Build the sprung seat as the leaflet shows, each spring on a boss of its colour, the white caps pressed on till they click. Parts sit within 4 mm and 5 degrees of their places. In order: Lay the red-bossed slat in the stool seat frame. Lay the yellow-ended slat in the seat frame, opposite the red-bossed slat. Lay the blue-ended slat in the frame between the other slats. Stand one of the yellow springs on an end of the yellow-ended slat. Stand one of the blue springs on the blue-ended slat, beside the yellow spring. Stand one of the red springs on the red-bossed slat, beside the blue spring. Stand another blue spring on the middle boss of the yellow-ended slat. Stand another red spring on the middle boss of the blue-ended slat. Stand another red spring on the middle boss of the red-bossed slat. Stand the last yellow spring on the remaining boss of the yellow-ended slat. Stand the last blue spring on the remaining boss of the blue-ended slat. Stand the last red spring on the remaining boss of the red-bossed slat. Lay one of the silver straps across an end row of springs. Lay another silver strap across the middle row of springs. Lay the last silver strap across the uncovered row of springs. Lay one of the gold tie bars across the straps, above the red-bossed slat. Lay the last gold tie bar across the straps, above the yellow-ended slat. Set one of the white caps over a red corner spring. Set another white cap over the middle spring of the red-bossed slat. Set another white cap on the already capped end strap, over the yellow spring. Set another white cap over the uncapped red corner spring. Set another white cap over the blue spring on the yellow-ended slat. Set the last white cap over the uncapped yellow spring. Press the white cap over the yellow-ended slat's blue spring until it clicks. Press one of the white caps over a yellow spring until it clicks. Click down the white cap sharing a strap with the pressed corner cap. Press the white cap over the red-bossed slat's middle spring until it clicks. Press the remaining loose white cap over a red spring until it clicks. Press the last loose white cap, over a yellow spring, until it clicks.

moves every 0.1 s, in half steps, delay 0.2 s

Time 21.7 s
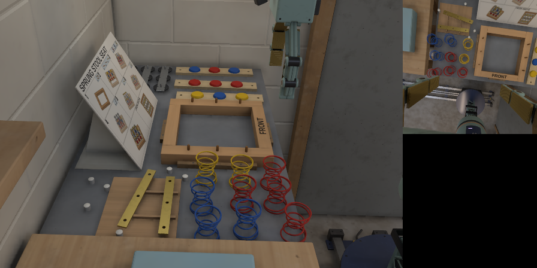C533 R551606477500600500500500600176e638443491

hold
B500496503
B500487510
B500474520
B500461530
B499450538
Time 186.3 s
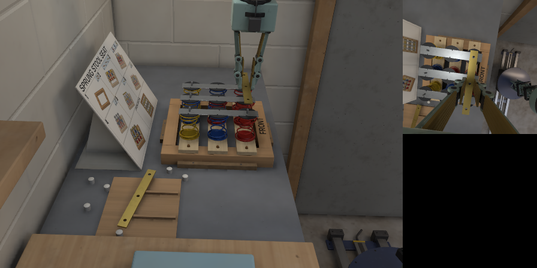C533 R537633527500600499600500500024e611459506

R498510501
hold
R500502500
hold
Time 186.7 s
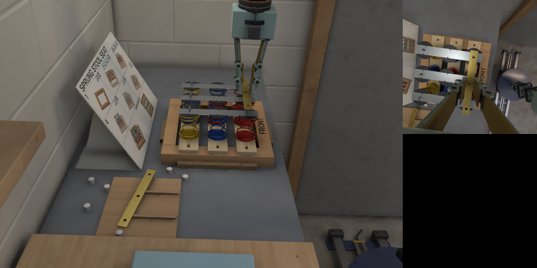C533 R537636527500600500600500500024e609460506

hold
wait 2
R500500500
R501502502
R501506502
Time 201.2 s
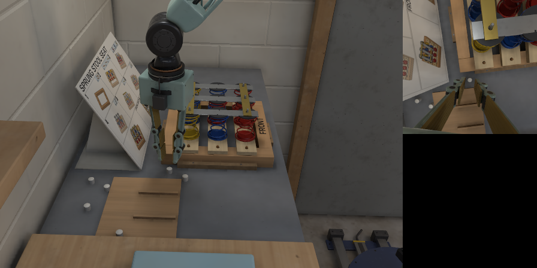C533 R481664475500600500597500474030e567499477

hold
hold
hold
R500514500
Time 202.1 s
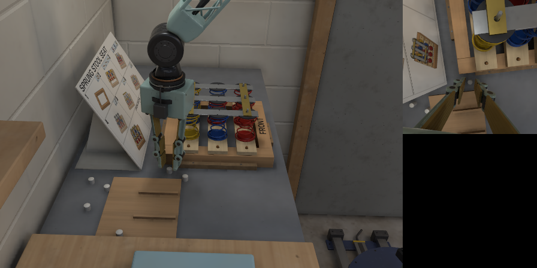C533 R481671476500600500597500474030e564503478

hold
hold
R502500499500500500470
hold
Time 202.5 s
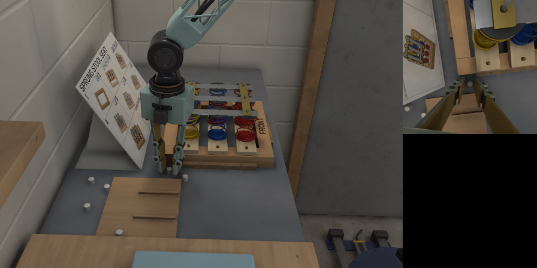C533 R481674476500600500597500474030e563504478

R500500500
hold
hold
hold
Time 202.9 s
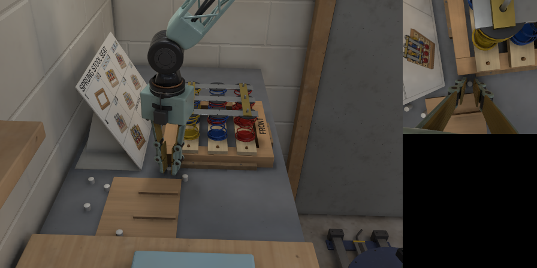C533 R481674476500600500597500474015e564504477

hold
hold
R500486500
R500468500
R501444502
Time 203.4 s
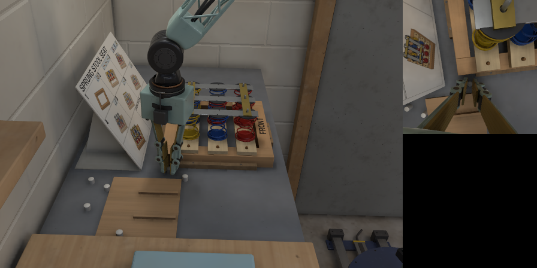C533 R481673476500600500597500474015e564504478

R504430505
R511412513
R517402523
R529402536499496498500
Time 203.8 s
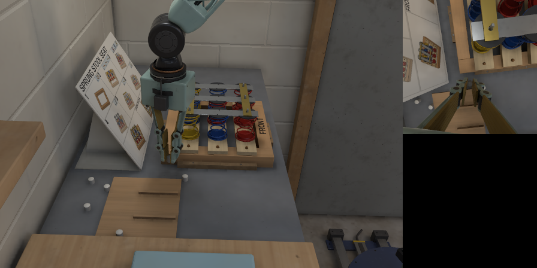C533 R482659477499600500597501474015e570495478

R538412550501492497500
R547424563500492496500
R553434572500492496500
R557446579500492496500
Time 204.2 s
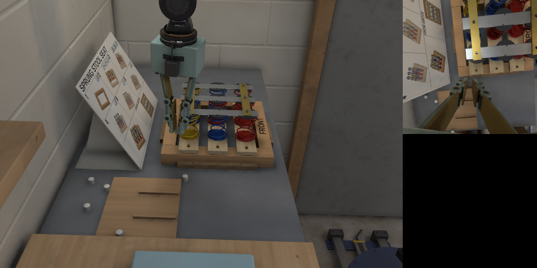C533 R490640486499600500598501478015e582481484

R561454582501490497500
R564462585501490497500
R567472586501492497500
R567480588502492495500
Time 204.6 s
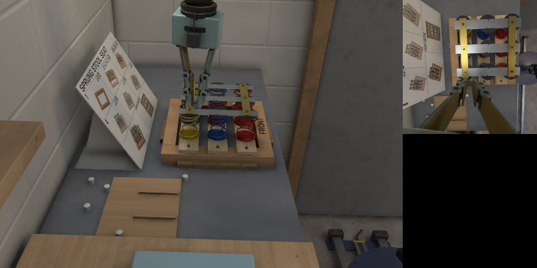C533 R502630503498600499599502485015e594470493

R568488590502492495500
R568494590503490497500
R567496592501490497500
R568496590501492497500
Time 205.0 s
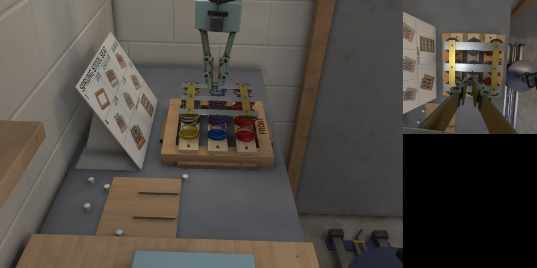C533 R516627521499600499600501491015e603464502

R566498590503492497500
R563498583503492497500
R558500574503492497500
R543514558503494497500
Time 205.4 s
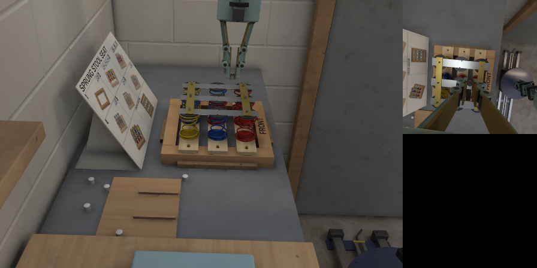C533 R530626539499600499600501497015e611460512

R531528542
R515536522
R505534509
R500526500
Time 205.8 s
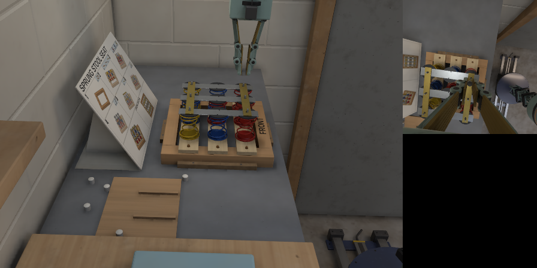C533 R536630548500600499600500500015e612461517

R499518498
R502510499
R500506500
hold
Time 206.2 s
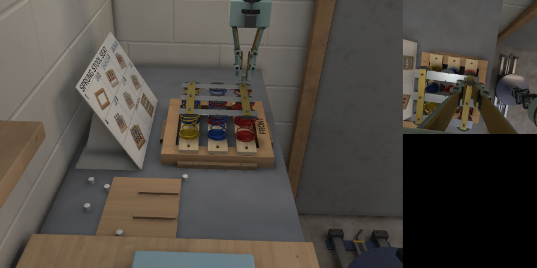C533 R537635548500600500600500500015e610463518

hold
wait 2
R500502500
R501504502
R501508502
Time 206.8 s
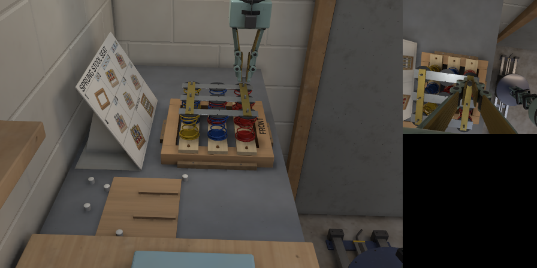C533 R536635548500600500600500500015e610463518

R500510500
R499512498
R500512500
R500510500
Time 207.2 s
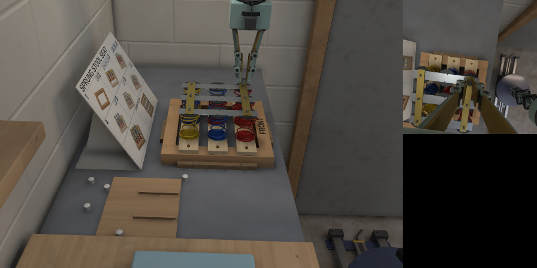C533 R537637548500600500600500500015e609464518

R500508500
hold
R500502500
hold
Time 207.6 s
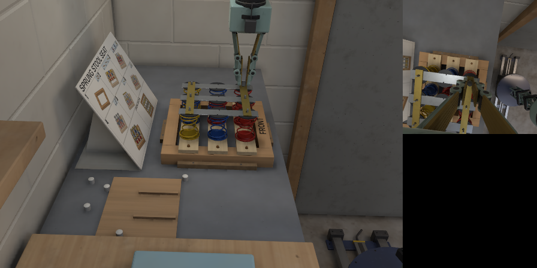C533 R537639548500600500600500500015e608465519

hold
R500500500500498500515
hold
hold
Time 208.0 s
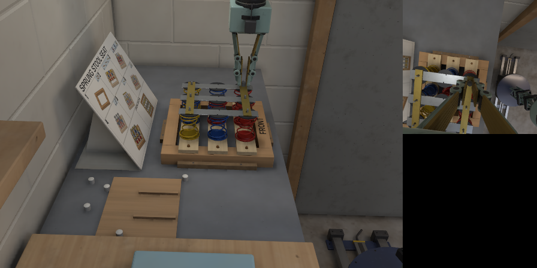C533 R537639548500600500600500500015e608465519

hold
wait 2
R500486500
R497468499
R489448489
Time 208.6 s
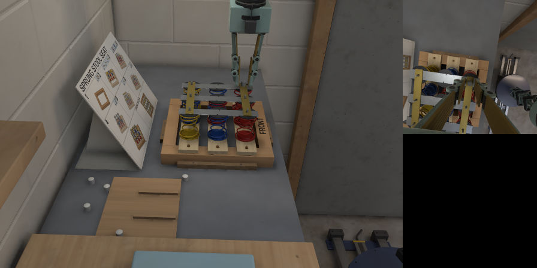C533 R537639548500600500600500501030e608464518

R478442476
R460456455
R445476439
R429500426
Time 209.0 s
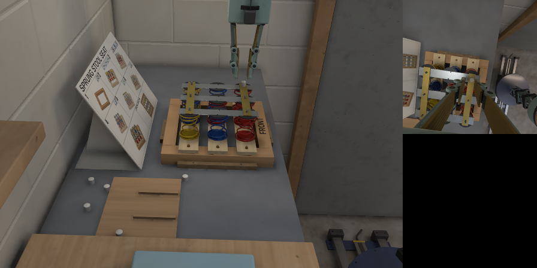C533 R534628545500600500600500500030e612460513

R425508419
R421510416
R423512416
R424514417
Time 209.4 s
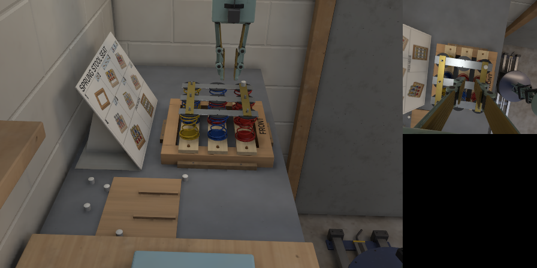C533 R519627530501600501600499500030e602465505

R424516417
R421518416
R423518416
R423522416
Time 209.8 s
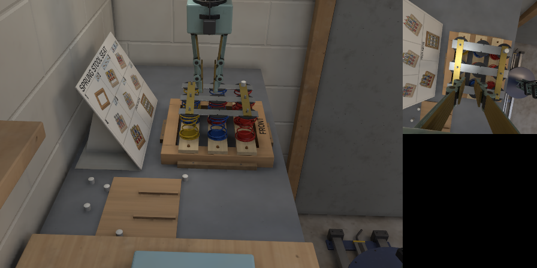C533 R503630512502600501600498500030e592473496

R425526419
R424528417
R424528417
R425528419
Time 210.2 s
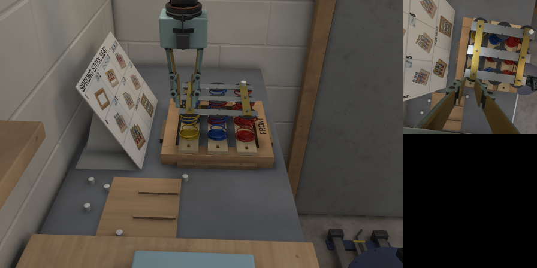C533 R488634495502600501600498500030e581483487

R423530420
R423532420
R425530419
R424530417
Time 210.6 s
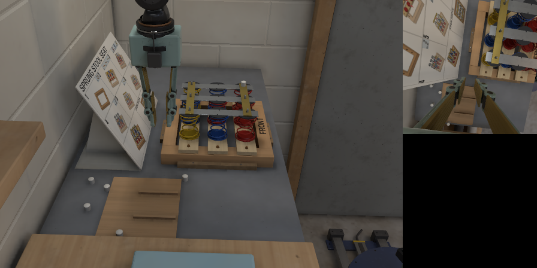C533 R472640478502600501600498500030e570496478

R422530418
R423532420
R425532419
R425532419
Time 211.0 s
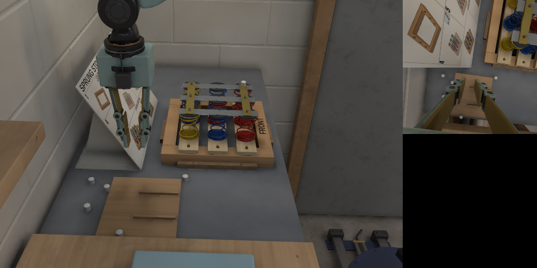C533 R456645461502600501600498500030e559512468

R425532419
R428534427
R435540435
R453552454
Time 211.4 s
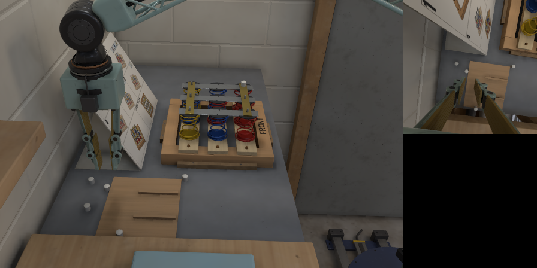C533 R441651444502600501600498500030e550534458

R472560472
R486552490
R493536498
R499520503
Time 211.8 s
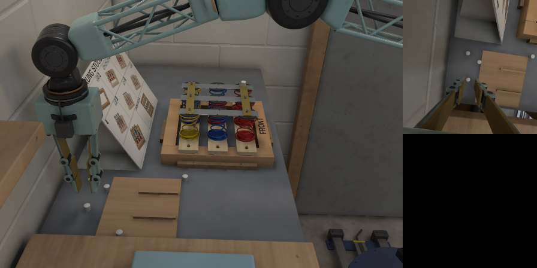C533 R433662436502600501600498500030e545551454

R500512500
hold
hold
hold
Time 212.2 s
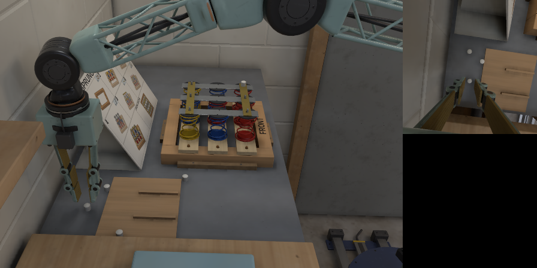C533 R433666436501600500600499500030e545551454

hold
hold
R501514502
R501528502
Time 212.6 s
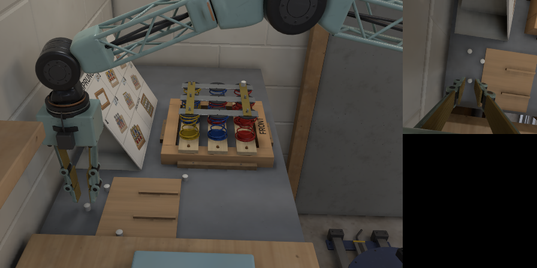C533 R433666436500600500600500500030e545550454

R500538500
R500536500
R500524500
R500512500
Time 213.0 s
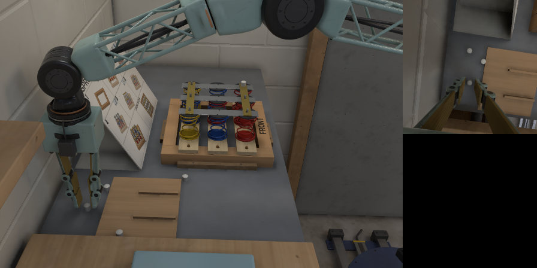C533 R433672436501600500600499500030e544554454

hold
R500500500501502502470
hold
R500498500500500500500
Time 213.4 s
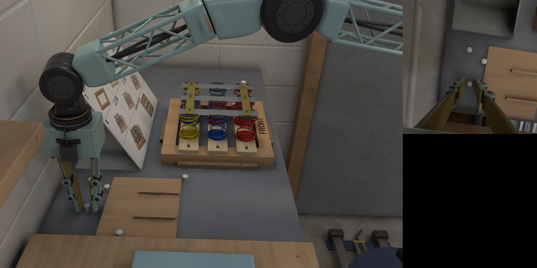C533 R433674436500600500600500500030e544554454

hold
hold
hold
hold
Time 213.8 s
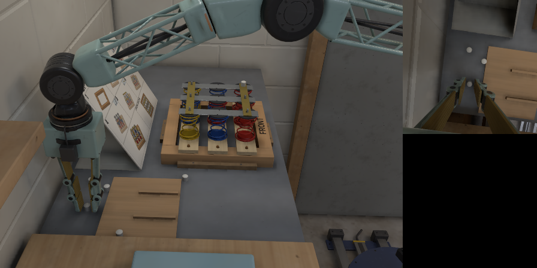C533 R433674436500600500600500500016e544554454

hold
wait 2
R500486500
R501468502
R507444506
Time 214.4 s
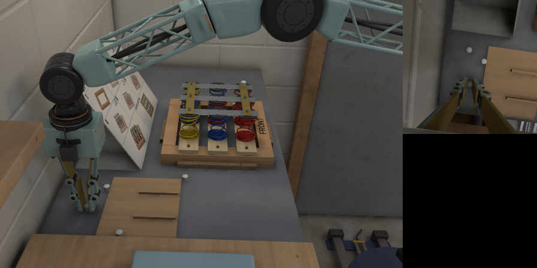C533 R433674436500600500600500500015e544554454

R518434514
R541434534
R558442553
R574454566
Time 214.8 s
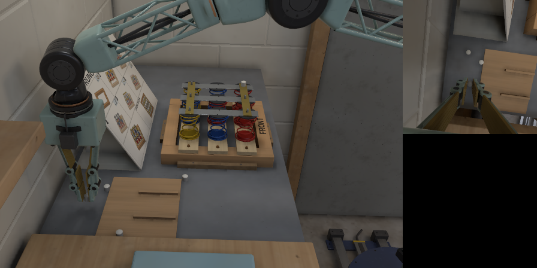C533 R435663438499600500600501500015e548539456

R581464572
R585468573
R581470574
R581470574
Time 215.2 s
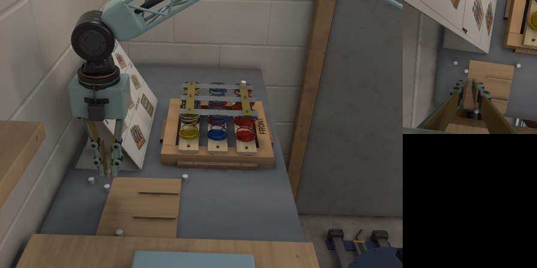C533 R451654451498600500600502500015e559514465

R581470572
R583470572
R583468571
R581470574
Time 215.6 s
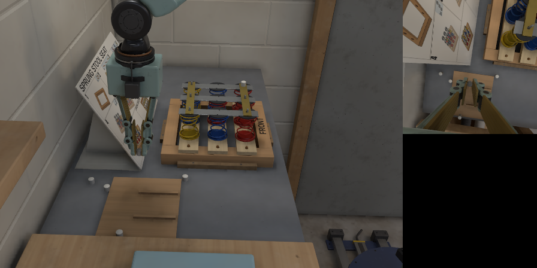C533 R468647466498600500600502500015e569496474

R581470574
R581470574
R581470572
R581470574
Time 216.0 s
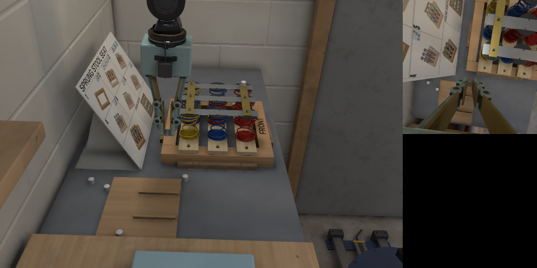C533 R485641482498600500600502500015e581482482

R581470574
R583470573
R581470572
R579470575
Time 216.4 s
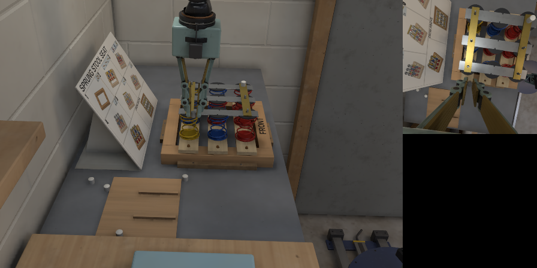C533 R502635497498600499600502500015e593471491

R581470574
R581472574
R579472573
R572474567
